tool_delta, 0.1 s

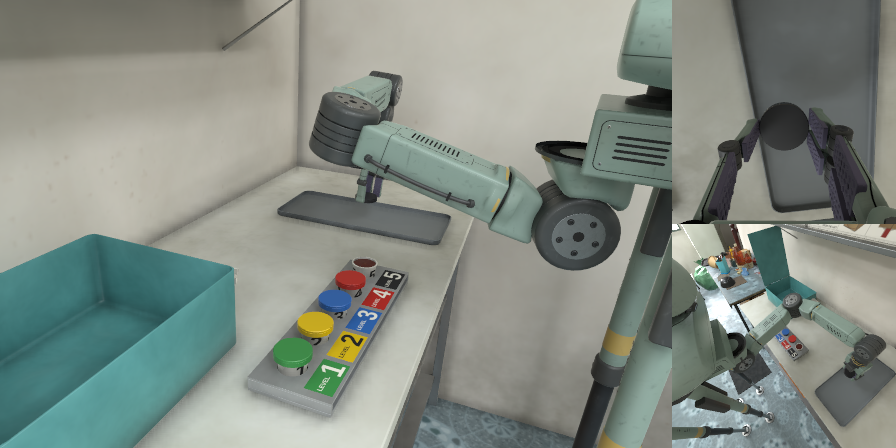R 93 371 1126, -8 100 5, 49 -1 87, 52. Base. Camera 459, 2 38 93, 100 -5 0

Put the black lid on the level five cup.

R476450498500499500498 B500500500
